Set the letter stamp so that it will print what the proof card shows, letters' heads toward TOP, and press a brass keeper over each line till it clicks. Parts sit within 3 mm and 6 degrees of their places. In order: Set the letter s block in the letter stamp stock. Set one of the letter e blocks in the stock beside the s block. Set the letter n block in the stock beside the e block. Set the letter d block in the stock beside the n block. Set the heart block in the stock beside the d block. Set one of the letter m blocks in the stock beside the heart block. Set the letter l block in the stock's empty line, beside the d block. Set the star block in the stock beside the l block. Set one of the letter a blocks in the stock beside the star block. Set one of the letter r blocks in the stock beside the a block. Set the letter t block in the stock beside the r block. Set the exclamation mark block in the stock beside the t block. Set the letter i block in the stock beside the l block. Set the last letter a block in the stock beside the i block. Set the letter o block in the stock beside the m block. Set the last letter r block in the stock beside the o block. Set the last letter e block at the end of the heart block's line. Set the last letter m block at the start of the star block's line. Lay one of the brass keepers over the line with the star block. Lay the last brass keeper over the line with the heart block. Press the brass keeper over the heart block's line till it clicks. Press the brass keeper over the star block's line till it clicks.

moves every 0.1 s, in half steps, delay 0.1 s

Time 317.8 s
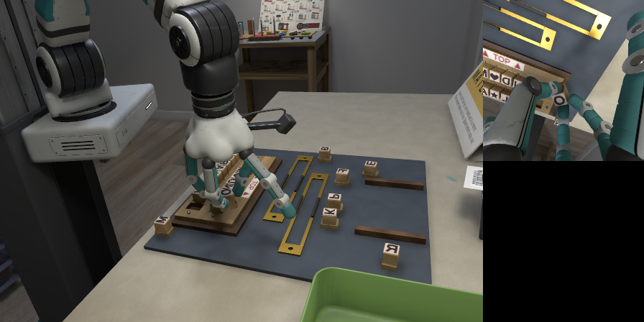C527 R488580387498599511425506435020t500481647i608465632m509513646r489515647l390464632e430460439

R510498570506396501500
R511498572506396501500
R511500572507396502500
R511498569505398504500
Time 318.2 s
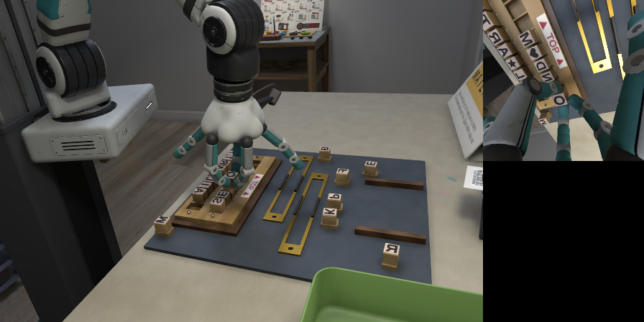C527 R491580402489599510493509401020t500481647i608464632m509513646r489515647l390464632e432459445

R510498570504398505500
R511498572504398505500
R511500572502398506500
R510500570500398507500
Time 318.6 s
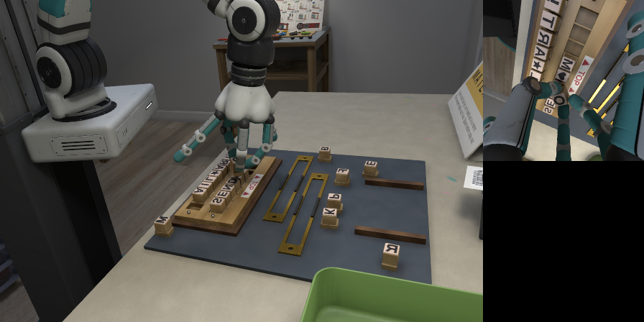C527 R493580417481598500564512424020t500481647i608464632m509513646r489515647l390464632e433457452

R508502564500406507500
R506504555501420504500
R504508542501440502500
R500508527501460502500
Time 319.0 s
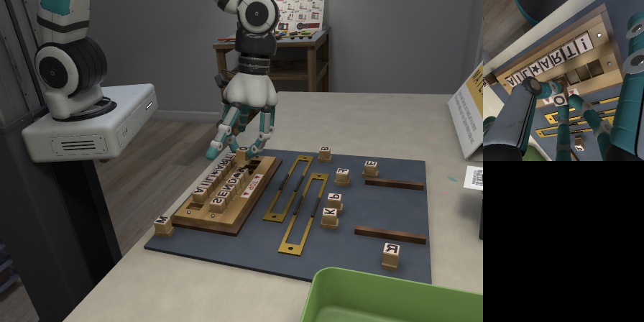C527 R495581430481597486597516480020t500481647i608464632m509513646r489515647l390464632e432456459

R500504513500480500500
hold
hold
hold
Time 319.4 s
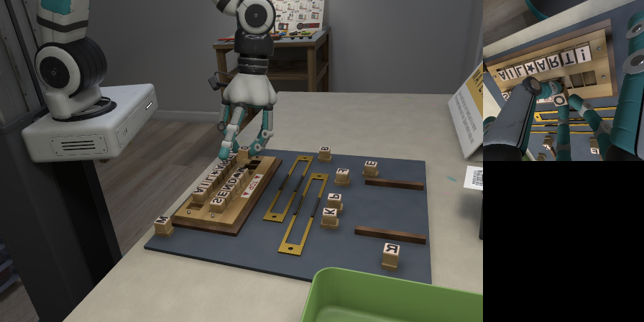C527 R496582433483597483598516493020t500481647i608464632m509513646r489515647l390464632e431455461

hold
R499498498500500500500
R499498496
hold
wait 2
